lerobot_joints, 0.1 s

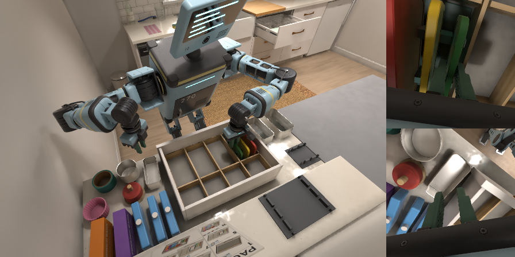R joints 133 91 -84 136 -72 107 -171, 296 -390 196, 0 0 -100, -62 79 0, 22. L joints 115 17 -94 105 89 -86 79, 426 16 67, 0 0 -100, -15 -99 0, 15. Torso joints 424. Base. Camera 825 -419 802, -60 32 -73, 52 85 -6
{"right_j1.pos": 132.5, "right_j2.pos": 91.4, "right_j3.pos": -83.6, "right_j4.pos": 136.3, "right_j5.pos": -72.4, "right_j6.pos": 106.7, "right_j7.pos": -170.7, "right_grip.pos": 20, "left_j1.pos": 114.7, "left_j2.pos": 17.2, "left_j3.pos": -93.6, "left_j4.pos": 105.1, "left_j5.pos": 89.0, "left_j6.pos": -86.4, "left_j7.pos": 79.4, "left_grip.pos": 14, "t1.pos": 423.8, "forward.pos": 0.0, "left.pos": 0.0, "turn_left.pos": 0.0}

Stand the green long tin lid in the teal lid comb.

{"right_j1.pos": 132.5, "right_j2.pos": 91.5, "right_j3.pos": -83.6, "right_j4.pos": 136.4, "right_j5.pos": -72.4, "right_j6.pos": 106.7, "right_j7.pos": -170.7, "right_grip.pos": 20, "left_j1.pos": 116.1, "left_j2.pos": 17.2, "left_j3.pos": -93.8, "left_j4.pos": 105.2, "left_j5.pos": 90.3, "left_j6.pos": -86.3, "left_j7.pos": 79.5, "left_grip.pos": 22, "t1.pos": 423.7, "forward.pos": 0.0, "left.pos": 0.0, "turn_left.pos": 0.0}
